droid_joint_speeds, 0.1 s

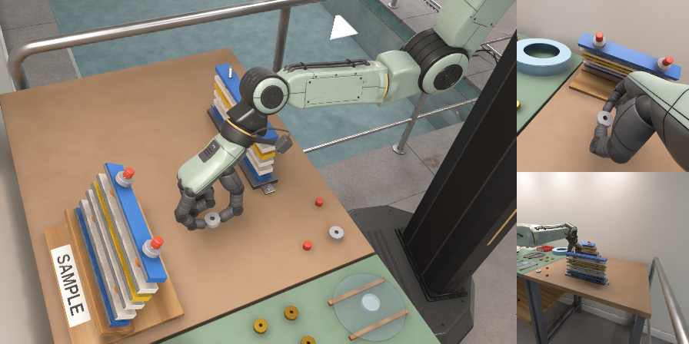R joints -7 12 83 22 -59 -3, 644 179 62, -6 34 -94, 98 21 1, 13, tips 22 34 128, 23 78 131, 8 53 78, -14 51 69. Torso joints 772. Base. Camera 733 692 812, -20 -63 -75, -98 20 9

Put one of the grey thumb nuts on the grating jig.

[0.47, 0.02, 0.40, 0.22, -0.62, -0.32, 1.00, 0.000, 0.000, 0.000, 0.001, -0.010, -0.005, 0.000, 0.009, -0.016, 0.000, 0.000, 0.000, 0.000, 0.000, 0.000, 0.00]
